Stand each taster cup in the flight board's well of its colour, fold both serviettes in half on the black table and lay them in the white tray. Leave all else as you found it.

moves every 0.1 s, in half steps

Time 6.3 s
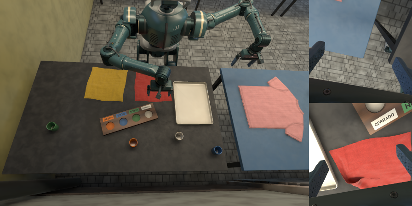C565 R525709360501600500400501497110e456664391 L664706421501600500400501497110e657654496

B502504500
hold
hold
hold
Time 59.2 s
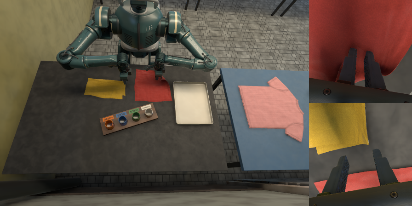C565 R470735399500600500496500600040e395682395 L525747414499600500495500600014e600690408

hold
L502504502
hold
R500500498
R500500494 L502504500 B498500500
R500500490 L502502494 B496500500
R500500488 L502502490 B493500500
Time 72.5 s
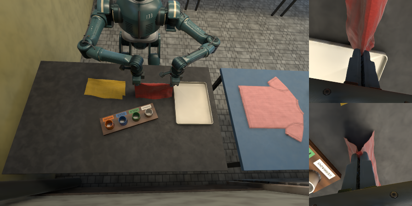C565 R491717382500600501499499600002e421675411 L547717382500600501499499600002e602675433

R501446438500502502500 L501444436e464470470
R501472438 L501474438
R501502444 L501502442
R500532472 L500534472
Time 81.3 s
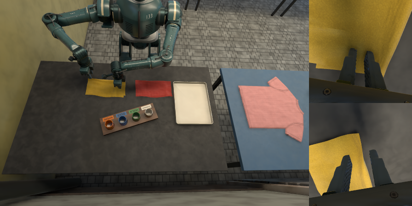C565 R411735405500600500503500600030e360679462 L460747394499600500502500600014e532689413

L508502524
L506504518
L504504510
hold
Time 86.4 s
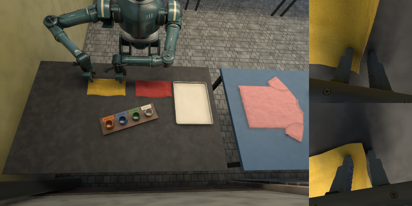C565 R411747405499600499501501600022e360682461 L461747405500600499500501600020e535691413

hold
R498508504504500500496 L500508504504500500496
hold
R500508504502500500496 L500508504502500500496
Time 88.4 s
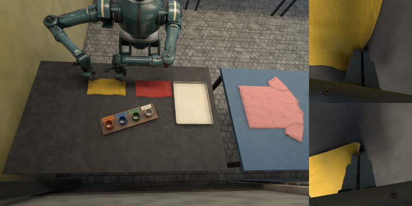C565 R411747405500600499501501600002e360682461 L461747405500600499500501600002e535691413

R498468492504498500500 L500468492504498500500
R500446484 L500446484
R502436480502498500500 L502436480502498498500
R500428472 L500428472
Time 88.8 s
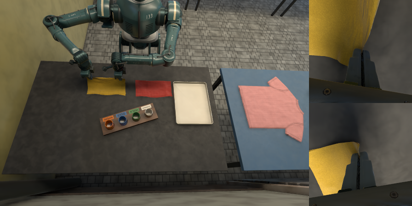C565 R411737402500600501499499600002e361681458 L461738402500600501499499600002e535687413

R500422466 L500422468
R500420464 L500420464
R500420462 L500420464
R500422464 L500422464
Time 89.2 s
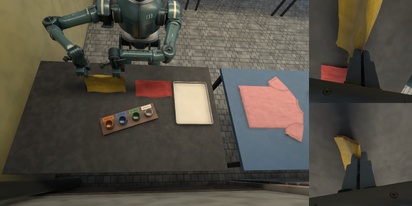C565 R411720394500600501499499600002e364677452 L461721395500600502499498600002e532678412

R500424466e518472468 L500424466e484446504
R500434470 L500434470e488444506
R500450476 L500450476e494450508
R500474486 L500474486e494472504
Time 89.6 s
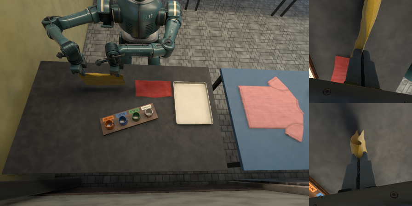C565 R411706388500600502499498600002e368672446 L461706389500600501499499600002e530667413

Le500488502
R498500500 L500500500
hold
R500500500
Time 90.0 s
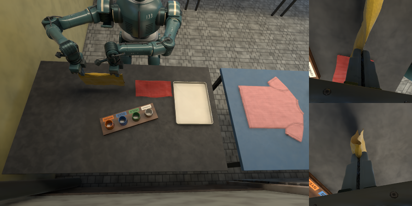C565 R411705388500600501499499600002e368672445 L461705388500600501499499600002e530665414

hold
hold
L500502500
hold
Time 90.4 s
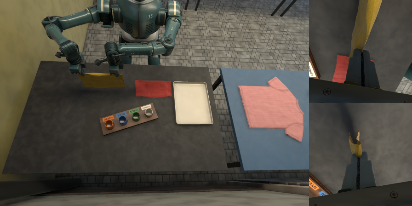C565 R411705388500600501499499600002e368672445 L461705388500600501499499600002e530665414

hold
hold
hold
hold
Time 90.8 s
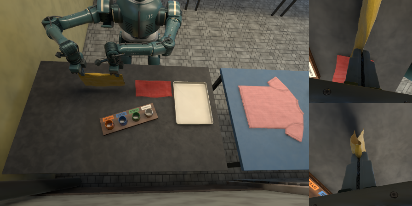C565 R411705388500600501499499600002e368672445 L461705388500600501499499600002e530665414

hold
hold
hold
hold
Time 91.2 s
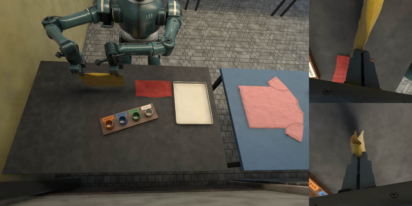C565 R411705388500600501499499600002e368672445 L461705388500600501499499600002e530665414

hold
hold
hold
hold
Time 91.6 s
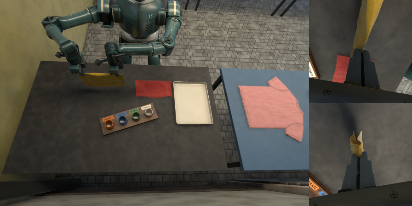C565 R411705388500600501499499600002e368672445 L461705388500600501499499600002e530665414

hold
hold
hold
hold
B501502501
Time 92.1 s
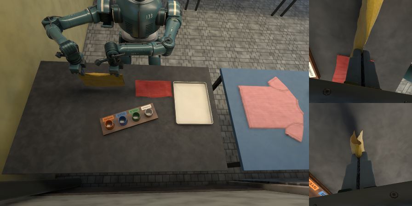C565 R411705388500600501499499600002e368672445 L461705388500600501499499600002e530665414

B501506503
B502512505
B504517507
B505521509
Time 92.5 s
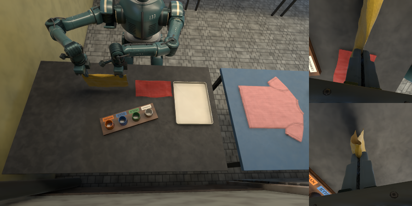C565 R418705385500600501497499600002e373672443 L469705387500600501497499600002e535665413

B506525511
B506529512
B506532513
B507535515
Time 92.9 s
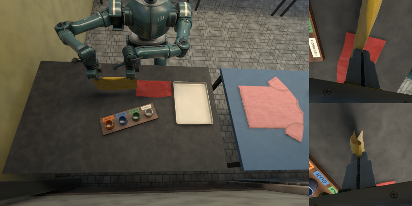C565 R435705380500600501494499600002e387672436 L485705383500600501493499600002e550665413

B508536516
B508537516
B508538516
B508538516
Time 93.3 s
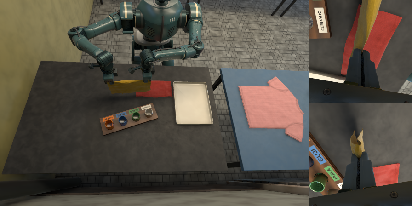C565 R457705374500600501489499599002e406672428 L507705380500600501489499599002e570665412

B508537516
B507536516
B507533515
B506530513
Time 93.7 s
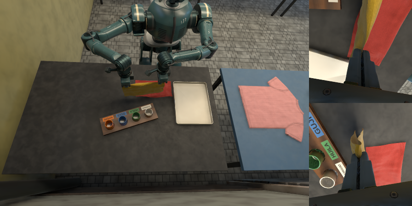C565 R478705370499600501484499599002e425672421 L528705378500600501484499599002e590665413

B506527511
B505523510
B504519508
B503514506
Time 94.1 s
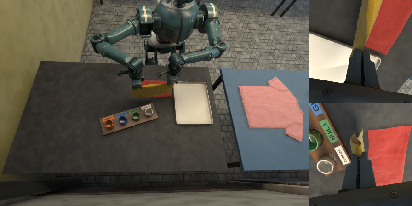C565 R491705368499600501482499598002e438672418 L541705377500600501481499598002e602665414

B502509504
B501504502
hold
hold
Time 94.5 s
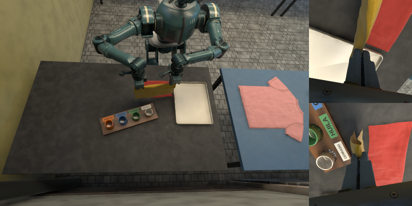C565 R493705368499600501481499598002e441672417 L543705377500600501481499598002e605665415

hold
hold
hold
hold
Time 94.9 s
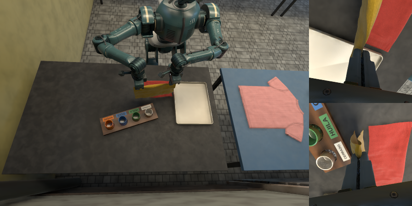C565 R493705368499600501481499598002e441672417 L543705377500600501481499598002e605665415

hold
hold
R522500492496490499500 L517500507498490500500
R548500483491480496500 L536500513496480499500
R568500475487474495500 L551500518496474499500
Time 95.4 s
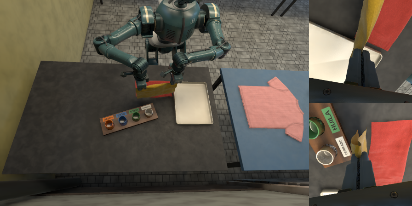C565 R498705366501600498474502597002e443672414 L546705379500600500474500597002e610665415

R577500470485470493500 L557500521496470497500
R579502469483466493500 L557500521496466497500
R581500471483466493500 L555500521496466497500
R585500472485466491500 L557500521496468497500e560486514
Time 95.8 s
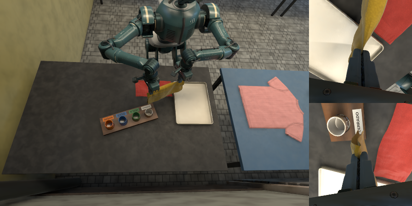C565 R515705360507599488453514587002e451672408 L558705383502600497452504588002e623666416

R587500472488466489500 L559500522496468497500e560472518
R589502472488466489500 L559500522498466498500e555476519
R590500475486468489500 L555500519498466498500
R590500475486468489500 L552500516498466498500
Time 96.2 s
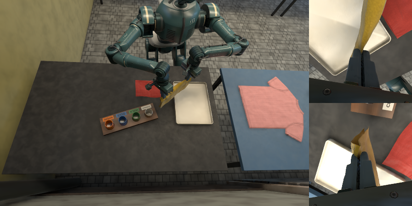C565 R534705354518597482435526571002e461673401 L570706388505600495433507573002e636662420

R590500477488466489500 L550500516496466497500
R592502479490466488500 L550502516497466495500
R594502479492468486500 L548500513499468496500
R596500480493468484500 L547500511499468496500
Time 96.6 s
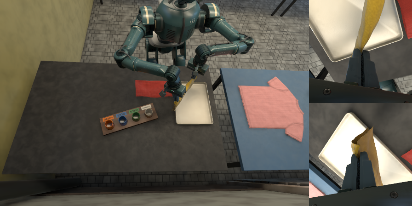C565 R554705350531593481422536551002e473675396 L581706391508599494417510554002e644662423

R595500482491468486500 L545500509499468496500e531492518
R592500485491468486500 L543500508499468496500e530480522
R594500488493468484500 L544500506499468496500e528472524
R596500490495468485500 L544500504499468496500e524480521
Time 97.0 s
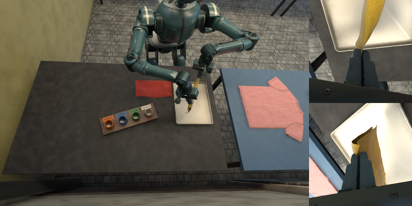C565 R574705347545588485417547530002e487677393 L590706393513599496407513533002e650658428

R596500490497468485500 L542500502499468496500e525490519
R595500492497468485500 L540502502501468496500
R593502494497468485500 L537504499501468496500
R586508496497470485500 L535510499499470496500
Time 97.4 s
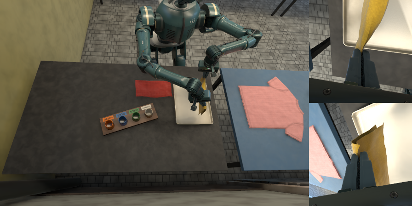C565 R594706345556583495418556509002e505678393 L599706393516599499402516510002e655657431

R574520496498474487500 L533518498498474498500
R552538496498486491500 L527536499500486498500
R529554497498496498500 L520554500
R498560498499500506500 L498560500500500500500
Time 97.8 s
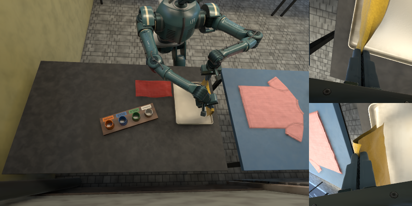C565 R606713345561579501421561499002e518681395 L605713393518598501402518499002e658661433

R476558499499500514500 L478558500
R460554498500500518500 L459554500
R449550498500500522500 L451550499
R445548500499500524500 L447546498e463514472
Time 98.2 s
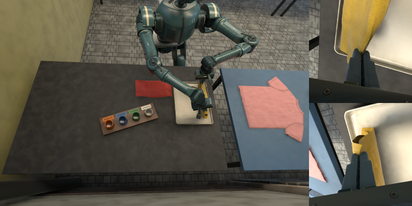C565 R599725344551586501414551498002e515684395 L598725393518598501402518499002e654667428

R445546500499500524500 L447546500
R447544500502500523500 L447542500
R449540500500500522500 L449540498
R453536499500500520500 L453536499
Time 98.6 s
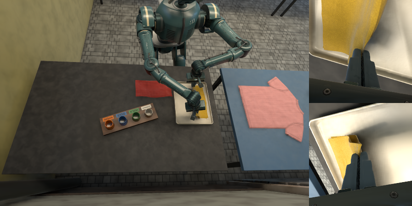C565 R587734344536593501407536498002e511686394 L587735393518598501402518499002e645671422

R455532499500500518500 L455534499
R455530499501500516500 L455532499
R455530499499500516500 L455530499
R459530500499500516500 L459528500
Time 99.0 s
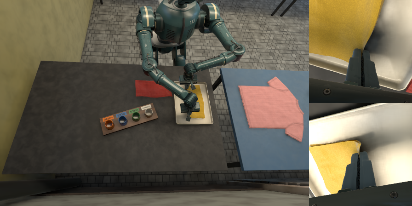C565 R578741344524597500403524498002e508687394 L577741393518598501402518499002e636675419

R463526501501500515500 L465524499
R478514500500500508500 L478516500
R492504498499500504500
R500500500
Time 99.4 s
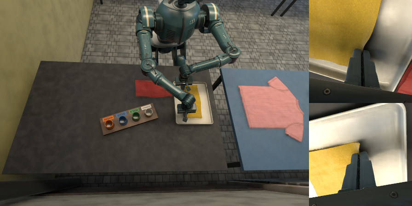C565 R573745344517599500402517498002e507688394 L572745393518598501402518499002e632678417

hold
hold
hold
L500498500
hold
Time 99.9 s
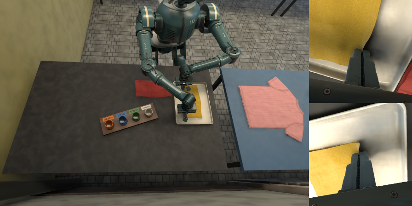C565 R573745344517599500401517498002e507688394 L572745393517598501402517499002e632678417

hold
hold
R500500500500500500516 L502500500500500500516
hold
hold
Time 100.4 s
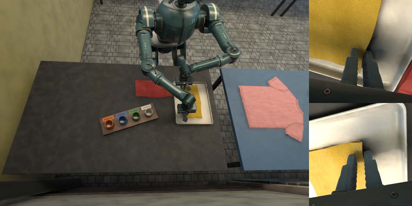C565 R573744344517599500401517498018e507688394 L572745393517598501402517499014e632677417

hold
R500486500 L500486500
R502462500 L500462500
R498438502 L500438502e506462503
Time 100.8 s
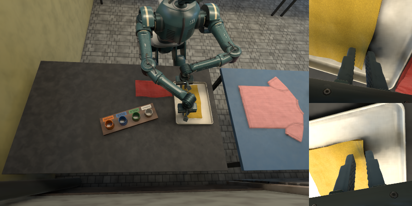C565 R573741344517599500401517498018e507686393 L572741393517598501402517499018e632676417

R491420504500500498500 L499420506e502452502
R476426510500508500514 L496426511500506502514
R460446519500522502500 L495450515500522502500
R444474528501532504500 L494476519500532502500
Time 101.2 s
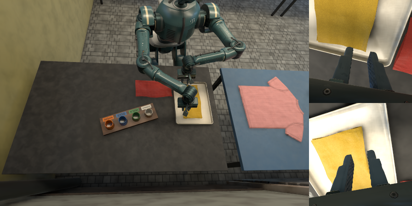C565 R568727346517599499402517505028e499680392 L572727395516599499401516505030e634668418

R433482532501536504500 L492482523501536504500
R428488535501538504500 L491486527501538504500
R430490537501538504500 L491490525501538504500
R429492539503536505500 L490492522502536502500
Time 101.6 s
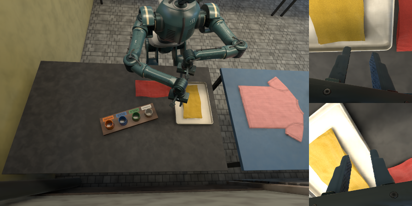C565 R554723353513599495406514532032e481679394 L570724400512599495406513532032e636667419

R429494541504536503500 L490494520502536502500
R428498543504538503500 L488496518502536502500
R430500546503538505500 L489500516503536505500
R434500548503536505500 L487500514503536505500e502500500
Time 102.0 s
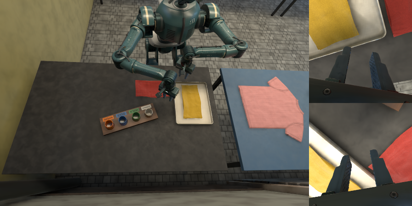C565 R538723362509599494418511556032e466679399 L567723404509599494418511556032e636667419

R434500548504536503500 L485500513504536503500e496496499
R433500552504536503500 L484500511504536503500
R435500553504536503500 L484500509504536503500
R439500553504536503500 L482502507504536503500
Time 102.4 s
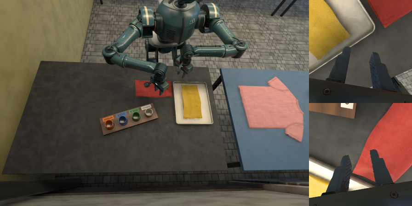C565 R524722373506600494436508576032e452679407 L564723406505600494435507576032e635667419

R440502556504538503500 L480504506504538503500
R440506558504538503500 L477510504504538503500
R442512560506536503500 L473516501504536503500
R445520561506536503500 L473522501504536501500
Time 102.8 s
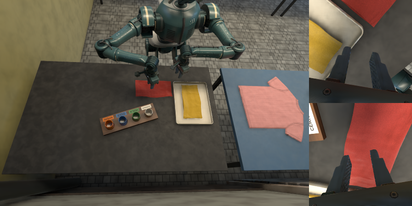C565 R511724385502600495459505591032e441679417 L559725407502600496459504591032e632670417

R447526561504536501500 L474526499504536501500
R447532563504536501500 L474530499504536501500
R447538565504536501500 L474532499502536502500
R454536558504534501500 L474532499502532502500
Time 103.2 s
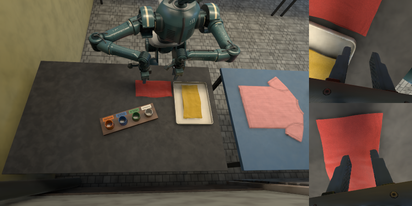C565 R500731399501600498484503599032e430680430 L553731407500600499485501599032e628674416

R464530548504528501500 L478528498502528500500
R475520532504518501500 L484520497502518500500
R489508516502508500500 L494510499502508500500
R497502504
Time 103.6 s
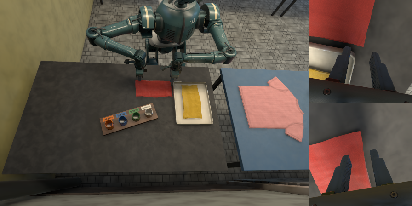C565 R494735406500600500499500600032e426679439 L550735406500600500499500600032e624677415

hold
hold
hold
R498512498500502500500 L488512500
R496526497500504500500 L478526500
